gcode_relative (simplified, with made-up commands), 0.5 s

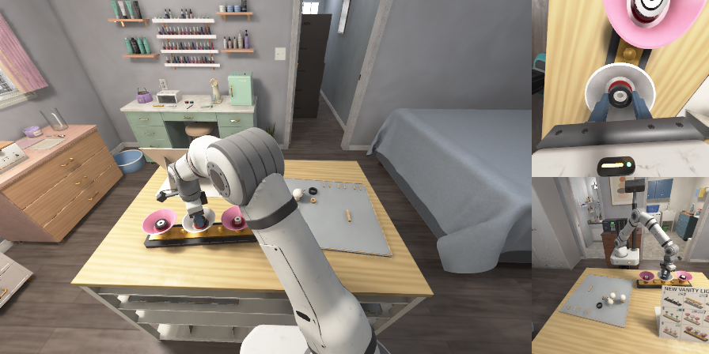R 477 417 925, 0 -1 -100, 90 44 0, 40. Base. Camera 8 152 1514, 78 3 -63, 3 -100 0

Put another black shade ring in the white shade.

G91 G1 X-0.8 Y0.2 Z-0.7 A0.2 B0.0 C-60.0 S36.0
